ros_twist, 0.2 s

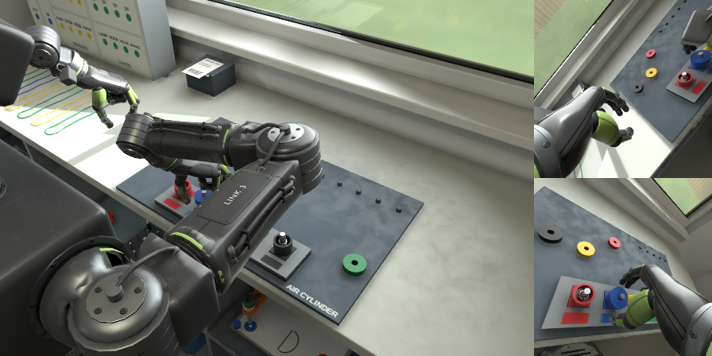R 404 66 68, -1 0 -100, 93 -38 -1, 59, tips 16 11 124, 23 85 126, 7 85 125, -10 41 60, -22 40 54. L 408 321 158, -2 0 -100, -94 34 1, 31, tips 15 -24 124, 24 -70 125, 6 -70 125, -10 -40 66, -21 -39 60. Base. Camera -62 -485 709, 59 48 -65, 61 -79 -2

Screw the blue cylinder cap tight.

right_twist: {linear: {x: -0.002, y: -0.003, z: 0.015}, angular: {x: 0.02, y: 0.00, z: 1.79}}
right_gripper: {position: 0.059}
right_thumb: {thumb_x: 0.000, thumb_y: 0.000, thumb_z: 0.000}
right_index: {index_x: 0.004, index_y: -0.009, index_z: 0.000}
right_middle: {middle_x: 0.000, middle_y: -0.010, middle_z: 0.000}
right_ring: {ring_x: 0.000, ring_y: -0.009, ring_z: 0.014}
right_little: {little_x: 0.001, little_y: -0.003, little_z: 0.009}
left_twist: {linear: {x: 0.000, y: 0.000, z: 0.000}, angular: {x: 0.00, y: 0.00, z: 0.00}}
left_gripper: {position: 0.031}
left_thumb: {thumb_x: 0.000, thumb_y: 0.000, thumb_z: 0.000}
left_index: {index_x: 0.000, index_y: 0.000, index_z: 0.000}
left_middle: {middle_x: 0.000, middle_y: 0.000, middle_z: 0.000}
left_ring: {ring_x: 0.000, ring_y: 0.000, ring_z: 0.000}
left_little: {little_x: 0.000, little_y: 0.000, little_z: 0.000}
cmd_vel: {linear: {x: 0.000, y: 0.000}, angular: {z: 0.00}}
